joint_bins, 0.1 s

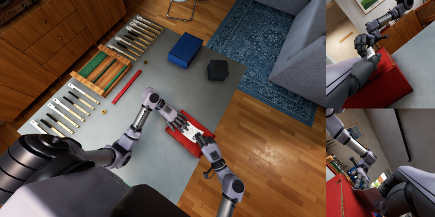R joints -23 18 121 105 -53 -98, 355 -91 866, 52 66 -54, 10 58 81, 0, tips 15 42 124, 21 53 125, 5 53 125, -12 43 56, -28 40 51. L joints 0 -6 111 52 -108 -76, 358 69 800, -4 -31 -95, 8 95 -31, 28, tips 55 -104 74, 30 -140 101, 5 -153 102, -20 -145 98, -44 -122 85. Torso joints 598. Base. Camera 204 28 1523, 26 17 -95, 55 -84 0

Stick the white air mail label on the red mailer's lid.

128 128 128 128 128 128 0 128 128 128 128 128 128 128 128 128 128 128 128 128 128 128 127 128 124 127 131 124 74 128 128 128 128 128 128 128 128 128 128 128 128 128 128 128 128 128 128 128
